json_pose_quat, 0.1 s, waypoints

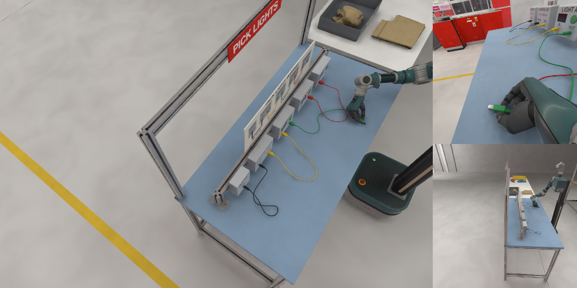R 355 117 862, -65 26 -72, 38 92 -1, 2, tips 17 35 123, 16 59 124, 7 44 67, -10 40 59, -21 39 54. Base. Camera 371 1277 2252, 36 -36 -86, -80 -59 -9
{"arm": {"position": [0.355, 0.117, 0.862], "rotation": [0.370, -0.183, -0.908, -0.069], "gripper": 0.002, "thumb": [0.017, 0.035, 0.123], "index": [0.016, 0.059, 0.124], "middle": [0.007, 0.044, 0.067], "ring": [-0.010, 0.040, 0.059], "little": [-0.021, 0.039, 0.054]}, "base": [0.000, 0.000, 0.000]}

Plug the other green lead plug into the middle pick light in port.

{"arm": {"position": [0.356, 0.118, 0.869], "rotation": [0.377, -0.178, -0.906, -0.070], "gripper": 0.000, "thumb": [0.016, 0.041, 0.121], "index": [0.017, 0.052, 0.122], "middle": [0.007, 0.044, 0.066], "ring": [-0.010, 0.041, 0.058], "little": [-0.021, 0.040, 0.053]}}
